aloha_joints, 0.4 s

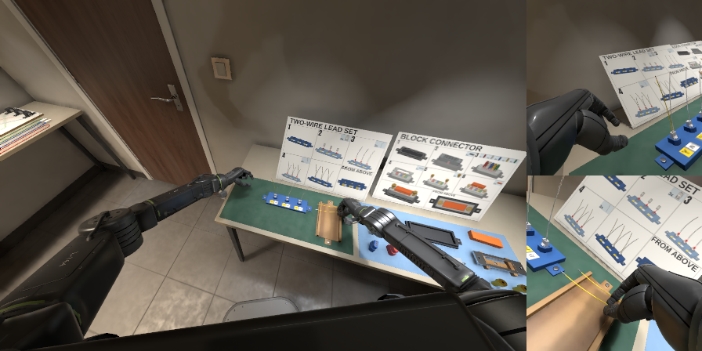R joints -15 53 -13 102 25 -31 47, 437 -359 38, 14 19 -97, 98 -18 11, 0, tips 13 33 105, 14 46 105, 5 37 61, -9 34 55, -18 33 49. L joints 53 23 -86 56 -4 25 91, 593 -4 97, 3 -69 -73, -73 48 -48, 8, tips 13 -24 105, 13 -54 105, 5 -37 62, -8 -34 55, -18 -33 50. Torso joints 831. Base. Camera 129 -10 696, 63 -7 -77, -11 -99 0
[0.926, 0.402, -1.494, 0.973, -0.069, 0.428, 1.597, 0.10, 0.013, -0.024, 0.105, 0.013, -0.054, 0.105, 0.005, -0.037, 0.062, -0.008, -0.034, 0.055, -0.018, -0.033, 0.050, -0.264, 0.933, -0.229, 1.788, 0.445, -0.539, 0.819, 0.00, 0.013, 0.033, 0.105, 0.014, 0.046, 0.105, 0.005, 0.037, 0.061, -0.009, 0.034, 0.055, -0.018, 0.033, 0.049, 0.831, 0.000, 0.000, 0.000]

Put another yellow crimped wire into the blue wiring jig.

[0.926, 0.402, -1.494, 0.973, -0.069, 0.428, 1.597, 0.11, 0.013, -0.024, 0.105, 0.013, -0.054, 0.105, 0.005, -0.036, 0.061, -0.008, -0.034, 0.055, -0.018, -0.033, 0.050, -0.265, 0.943, -0.226, 1.830, 0.416, -0.565, 0.809, 0.01, 0.012, 0.035, 0.105, 0.014, 0.045, 0.105, 0.005, 0.037, 0.061, -0.009, 0.034, 0.054, -0.018, 0.033, 0.049, 0.831, 0.000, 0.000, 0.000]
